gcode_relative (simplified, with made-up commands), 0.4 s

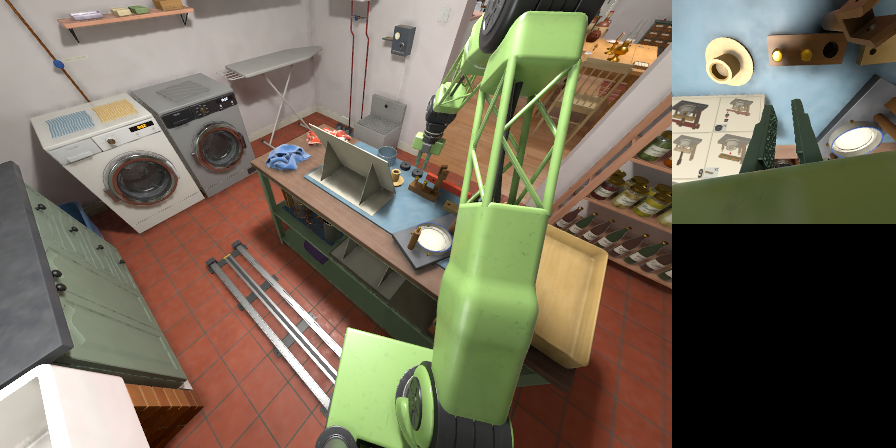R 885 56 163, -7 3 -100, -27 -96 -1, 20. Base. Camera 14 213 766, 61 15 -78, 24 -97 0

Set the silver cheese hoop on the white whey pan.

G91 G1 X89.3 Y37.3 Z-11.9 A-0.6 B-1.7 C5.8 S20.0
